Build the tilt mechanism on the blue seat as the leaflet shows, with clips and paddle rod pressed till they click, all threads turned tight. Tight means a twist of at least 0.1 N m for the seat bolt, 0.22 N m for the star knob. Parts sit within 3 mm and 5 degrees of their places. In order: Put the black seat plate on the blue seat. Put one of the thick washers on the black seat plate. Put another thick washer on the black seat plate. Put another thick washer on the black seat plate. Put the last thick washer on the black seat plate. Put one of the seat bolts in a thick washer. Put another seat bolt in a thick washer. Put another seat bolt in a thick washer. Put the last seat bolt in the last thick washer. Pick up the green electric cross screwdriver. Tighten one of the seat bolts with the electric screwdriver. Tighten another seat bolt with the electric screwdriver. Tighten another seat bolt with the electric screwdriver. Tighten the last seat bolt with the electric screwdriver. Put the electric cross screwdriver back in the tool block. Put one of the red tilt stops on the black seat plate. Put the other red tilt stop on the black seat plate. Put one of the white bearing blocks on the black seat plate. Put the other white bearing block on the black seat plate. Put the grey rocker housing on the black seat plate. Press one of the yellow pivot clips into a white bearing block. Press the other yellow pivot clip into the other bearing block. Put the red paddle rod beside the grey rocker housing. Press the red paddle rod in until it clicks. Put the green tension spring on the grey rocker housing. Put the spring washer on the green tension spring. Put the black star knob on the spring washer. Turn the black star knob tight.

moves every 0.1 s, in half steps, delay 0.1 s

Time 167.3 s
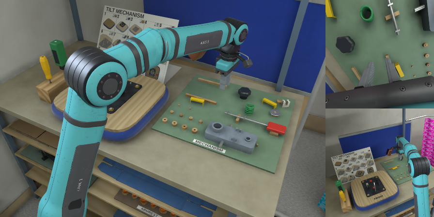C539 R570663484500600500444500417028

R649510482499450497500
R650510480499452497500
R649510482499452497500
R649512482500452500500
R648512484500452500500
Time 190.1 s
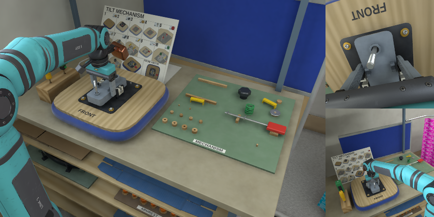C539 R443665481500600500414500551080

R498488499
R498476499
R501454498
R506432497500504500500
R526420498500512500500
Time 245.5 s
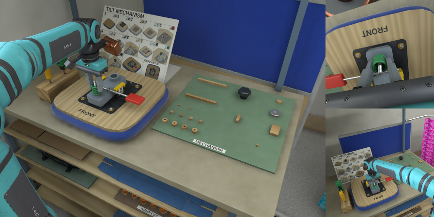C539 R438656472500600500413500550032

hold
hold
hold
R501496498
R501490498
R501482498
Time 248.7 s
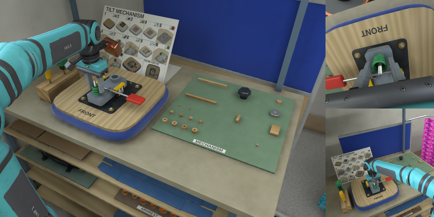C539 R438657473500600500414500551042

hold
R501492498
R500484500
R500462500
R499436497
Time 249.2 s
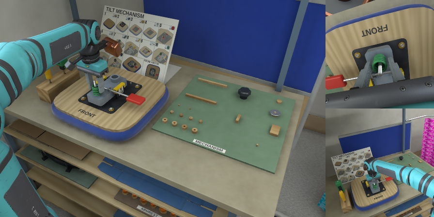C539 R438655473500600500414500551040

R508416498
R522404498500502500500
R548416499500504500500
R578442500500506500500
R607472500500508500500
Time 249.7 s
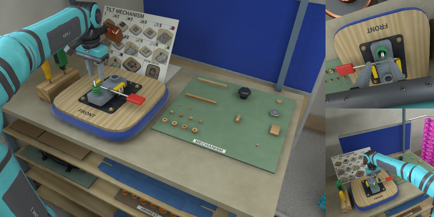C539 R444640473500600500415500552040

R630500501500510500500
R643516501498512499512
R652526502498514499500
R655528501498514499500
R656530499501514498500
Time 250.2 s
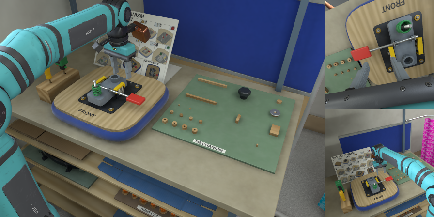C539 R467642474499600500419500558052

R657530497501512498500
R655530496501512498500
R655530496499512497500
R656530495499514497500
R657530493499514497500
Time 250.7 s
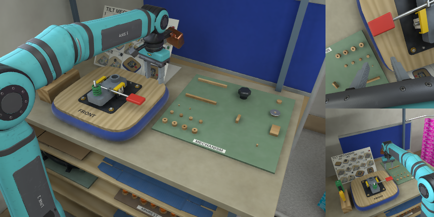C539 R497648474499600500424499565052

R655530492501514498500
R655530492501514498500
R654530489501512498500
R655530488499512497500
R655530488499512497500
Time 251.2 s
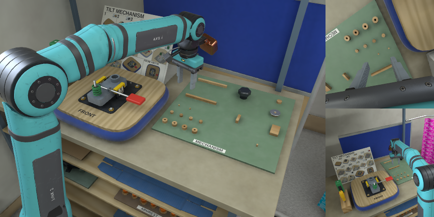C539 R530654473499600500431499572052

R655530485499514497500
R655530485501514498500
R654530482500514500500
R654530482500514500500
R653530479500512500500
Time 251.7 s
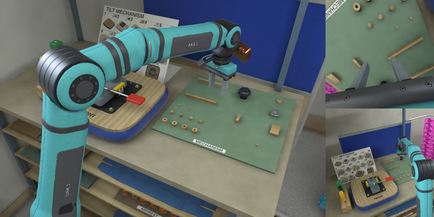C539 R560661471499600500438500578052

R653530479499512497500
R652528477499512497500
R652528477499514497500
R650530476501514498500
R650532477501512498500
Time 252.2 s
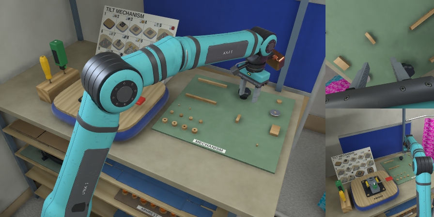C539 R587666468500600500444500583052

R638536478500512500500
R618538481500510500500
R588536485
R556532490501504498500
R530522491
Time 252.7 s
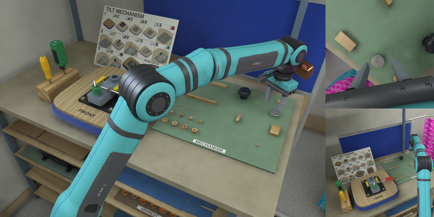C539 R612674465499600500450500587052

R512512495
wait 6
R498496499
hold
hold
R496504498
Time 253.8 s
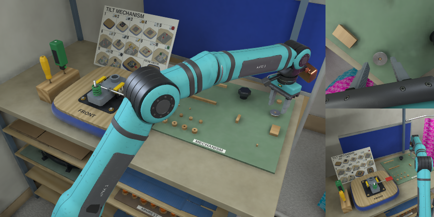C539 R614676464500600500450500587052

R496512498
R496522498
R498528499
R498524499
R498518499
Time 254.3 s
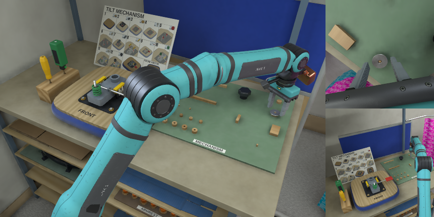C539 R613680464500600500450500587052

R498508499
hold
hold
R499498497500500500483
hold
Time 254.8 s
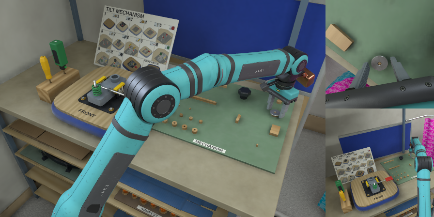C539 R613682465500600500450500587048

hold
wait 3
R496488498
R494478499
R478462499
R458452502
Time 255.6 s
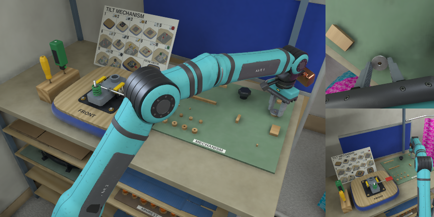C539 R613680464500600500450500587038

R426446502
R398446503
R375450504
R360456505
R350462506
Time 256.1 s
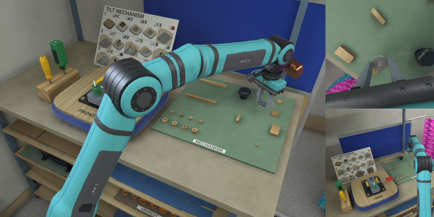C539 R597671465500600500450500587038

R348464505
R346464506
R348464507
R346464506
R346464506
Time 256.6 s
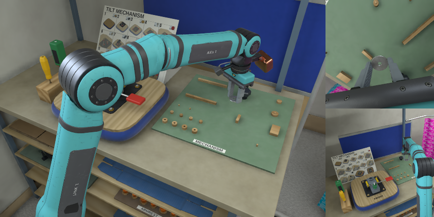C539 R565664467501600500450500587038

R347464505
R346464506
R347464505
R347464505
R347464505
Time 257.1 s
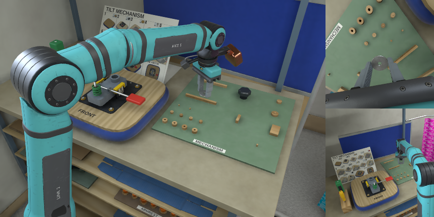C539 R536658468501600500450500587038

R348464507
R348464507
R348464507
R346464506
R347464505
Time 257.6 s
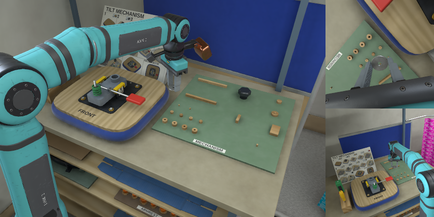C539 R506652470501600500450500587038

R347464505
R348464505
R348464507
R348464507
R346464506
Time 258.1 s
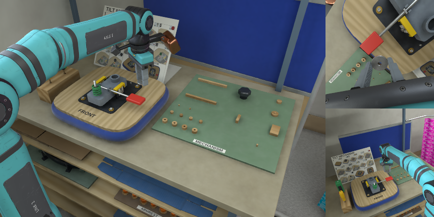C539 R477645471501600500450500587038

R346466506
R348470507499502502500
R350476506
R366486506
R388496504
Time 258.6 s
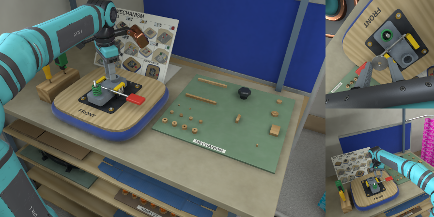C539 R449640472501600500451501587038

R421504502
R449508502
hold
hold
R496500500
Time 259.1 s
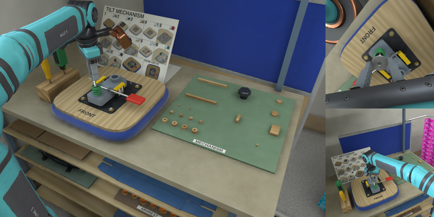C539 R438642473500600500451501587038

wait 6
R500498496
hold
hold
R501504498
R501510498
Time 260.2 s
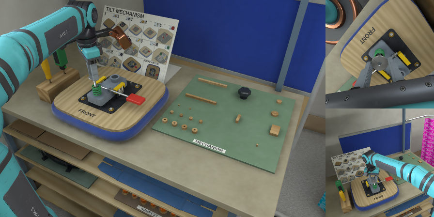C539 R438642473500600500451500587038

R501516498500498500500
R501516498
R499516497
R499512497
R499508497
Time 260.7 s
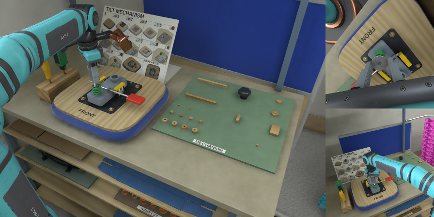C539 R438645473500600499450500587038

hold
hold
hold
hold
hold
hold
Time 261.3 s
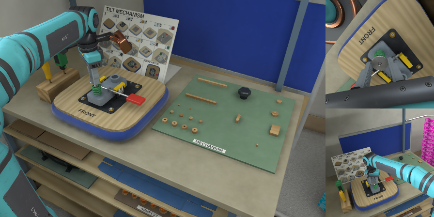C539 R438646473500600499450500587038

hold
hold
hold
hold
hold
R499504497
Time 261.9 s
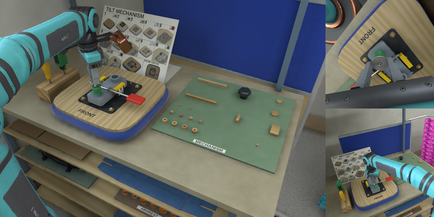C539 R438646473500600499450500587038

R499512497
R499520497
R501526498
R501524498
R501518498
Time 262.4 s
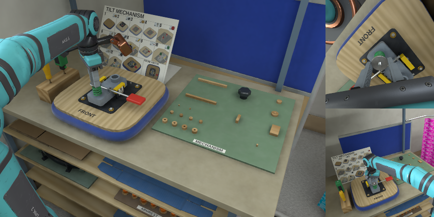C539 R438650473500600499450500587038

R499510497
R499504497503500499497
R499500497501500498497
hold
R499500497500500500500
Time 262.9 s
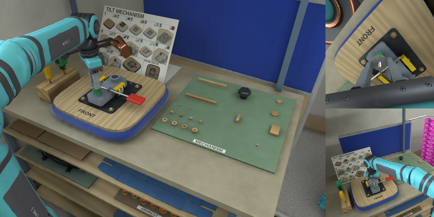C539 R438651472500600500450500587036

hold
hold
hold
R499500497500500500508
hold
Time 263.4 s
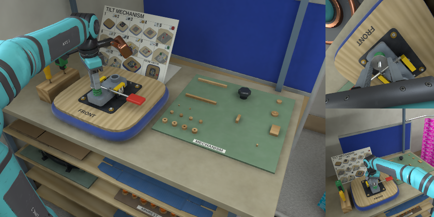C539 R438651472500600500450500587044

hold
hold
R500492500
R500484500
R501466498
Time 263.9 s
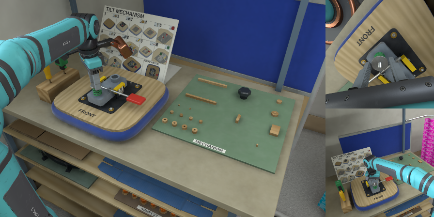C539 R438651473500600500450500587044

R504444497500498500500
R516428500500490500500
R537426502500480500500
R567442507500464500500
R596470512500448500500
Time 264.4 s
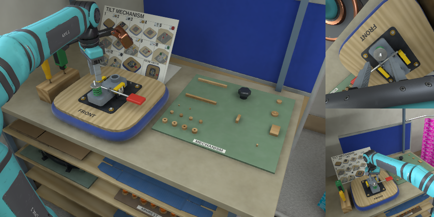C539 R441641473500600500445500584044

R620494514500436500522
R635512515500426500500
R644522516500422500500
R648526518501420498500
R651528517501418498500
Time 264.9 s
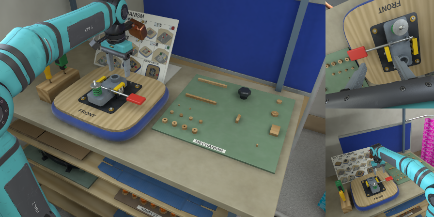C539 R468641477499600500412500547066

R651528517501418498500
R651528517501418498500
R648528518501418498500
R648528518501418498500
R648528518501418498500
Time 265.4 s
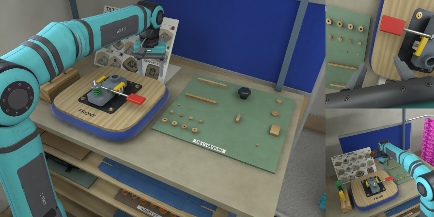C539 R496647481500600500400500494066

R651528517500418500500
R651526517500418500500
R649528516498418499500
R648528518499418497500
R648528518501418498500
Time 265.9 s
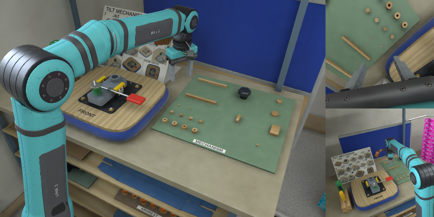C539 R523652485499600500415499447066

R648528518501420498500
R651528517501420498500
R649528516501420498500
R648526518501418498500
R648526518498418499500
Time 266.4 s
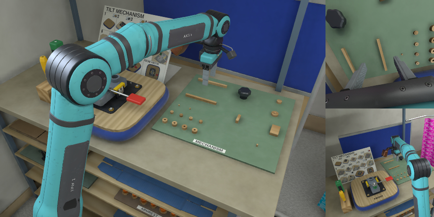C539 R554658489500600501459500409066

R648528518498418499500
R645530518498420499500
R635532515501426498500
R616534514501436498500
R589532508501450498500
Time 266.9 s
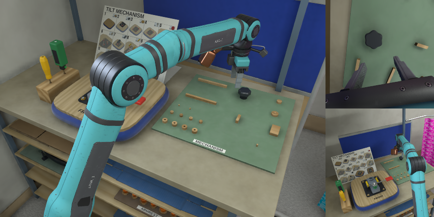C539 R579664493499600500506500400066

R561528506501466498500
R533520502
hold
R505502498
hold
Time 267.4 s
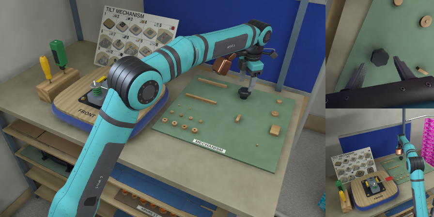C539 R589669494500600500525500403066

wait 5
R496496498
hold
hold
R496504498
R496514498
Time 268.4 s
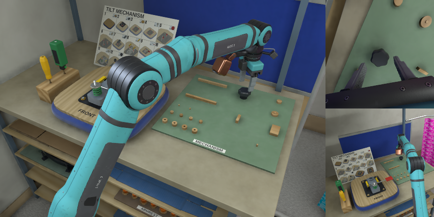C539 R589669494500600500525500403066

R496528498
R496540498
R499544497
R499542497
R499532497
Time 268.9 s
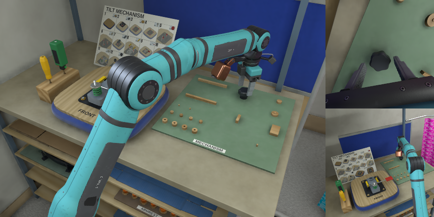C539 R589676494500600500525500403066

R499522497
hold
hold
hold
R498498499500500500481
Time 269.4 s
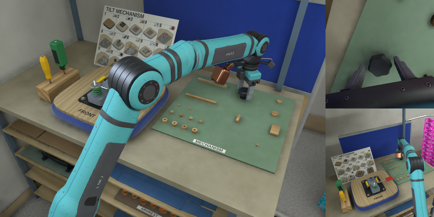C539 R589680494500600500525500403066

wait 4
R498496499500500500495
hold
hold
R495488497500498500506
R489478496
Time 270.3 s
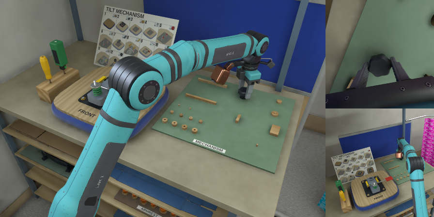C539 R589680495500600500525500403051

R472464493500494500500
R448454490500490500500
R416448486500486500500
R391446483500482500500
R369446480500478500500
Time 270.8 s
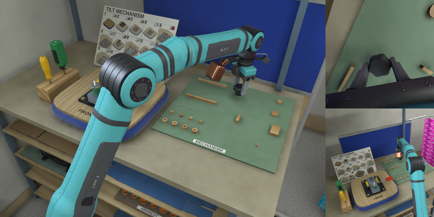C539 R579672493500600500531500405051

R359448479500474500500
R352452478500474500500
R350452479500474500500
R351452477500474500500
R351452477499474502500
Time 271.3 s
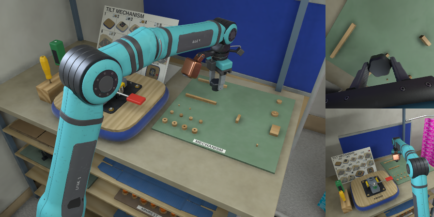C539 R551663489501600500547499412051

R351454477501472503500
R351454477501474503500
R350454479502474501500
R351452477500474500500
R351452477500474500500
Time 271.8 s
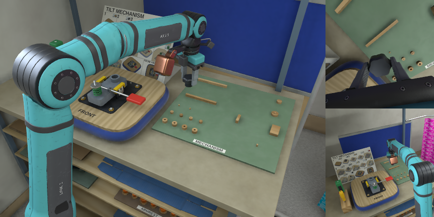C539 R522655485501600500562500421051

R351454477499472502500
R351454477499472502500
R351454477499472502500
R351454477500474500500
R351452477500474500500
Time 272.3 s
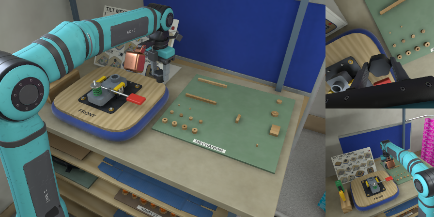C539 R494647481501600500575499434051

R350452479502474501500
R350452479501474503500
R350456479501474503500
R351458477499474502500
R351464477499474502500
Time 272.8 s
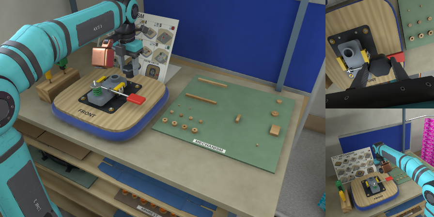C539 R468639477501600500584500446051

R352472478500474500500
R366486481502476501500
R388496484502480501500
R420506488501486503500
R449510493499490502500
